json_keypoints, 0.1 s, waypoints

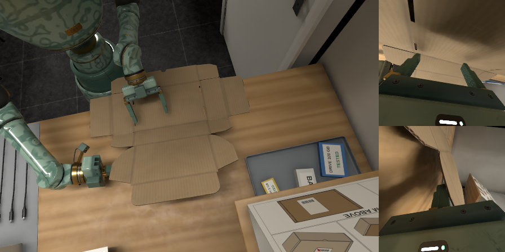R 645 -129 866, 50 84 -21, -21 36 91, 0. L 524 34 833, 67 -23 -70, 32 95 -1, 101. Base. Camera 879 -12 1578, -30 16 -94, 61 79 -6
{"right": {"points": [585.0, -229.8, 891.8, 646.9, -132.6, 857.0, 642.8, -125.5, 875.2]}, "left": {"points": [443.0, 62.2, 916.7, 543.5, 91.4, 832.4, 504.4, -23.2, 833.1]}, "base": [0.0, 0.0, 0.000]}

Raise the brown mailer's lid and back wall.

{"right": {"points": [583.3, -229.0, 891.5, 646.5, -132.7, 856.5, 642.5, -125.6, 874.8]}, "left": {"points": [414.3, 61.4, 907.6, 523.1, 73.7, 829.7, 468.8, -34.4, 830.6]}, "base": [0.0, 0.1, 0.000]}
